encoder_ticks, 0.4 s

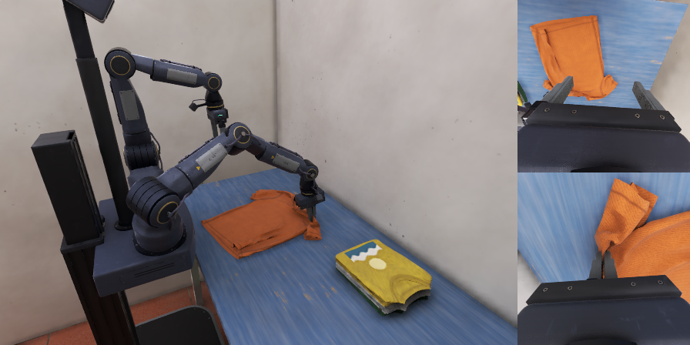R joints -28 83 -51 55 38 51 -95, 655 -98 33, 14 0 -99, -99 4 -14, 3. L joints -92 24 -88 106 4 71 2, 369 164 352, 5 0 -100, 1 100 0, 110. Torso joints 573. Base. Camera 45 -986 731, 36 84 -42, 91 -41 -4
1728,2996,1465,2677,2486,2632,968,3,998,2327,1041,3259,2097,2859,2072,110,573,0,0,2048

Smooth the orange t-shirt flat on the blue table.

1743,2987,1464,2639,2472,2651,951,0,999,2327,1042,3259,2097,2859,2072,110,573,0,0,2048
